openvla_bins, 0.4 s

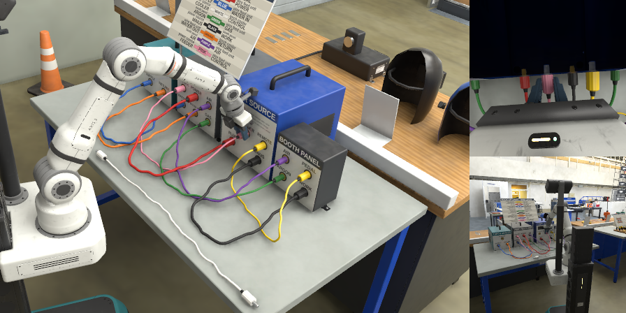R 26 -77 1858, 21 62 76, 66 48 -58, 21. Base. Camera 1162, 7 -81 -59

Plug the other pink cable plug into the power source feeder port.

128 128 128 127 129 127 101 128 128 128
